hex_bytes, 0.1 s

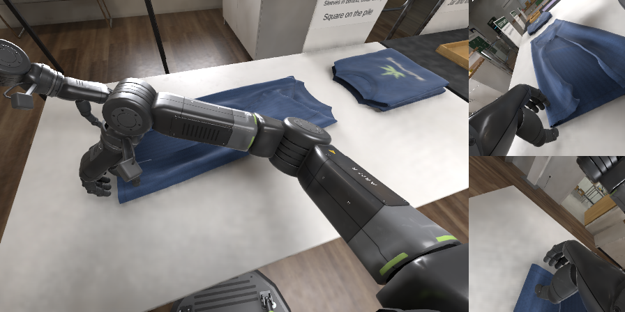R -248 412 196, 1 100 1, -95 1 -31, 47, tips 15 16 124, 21 78 125, 4 78 125, -12 78 122, -28 80 109. L -341 413 402, 3 100 2, -88 4 -48, 46, tips 15 -17 125, 21 -78 125, 4 -78 125, -13 -78 122, -28 -80 109. Base. Head -9 46. Camera 449, 2 82 57, 100 -3 0

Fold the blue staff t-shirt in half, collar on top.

8047F583C8008008008238008008008008008008008008008008008008008008008097FB84380080080083E800800800800800800800800800800800800800800800800800800800800
